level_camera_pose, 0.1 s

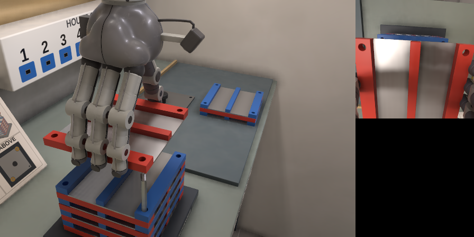R -62 247 396, 0 100 -2, -35 -2 -94, 152, tips 0 -94 175, 30 85 178, 0 85 178, -30 85 178. Base. Camera 462, 2 51 86, 100 -4 0
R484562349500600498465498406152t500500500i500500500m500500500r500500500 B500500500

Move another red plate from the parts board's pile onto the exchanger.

R484563349499600498465498406141t500540510i500475505m500479505r500477505
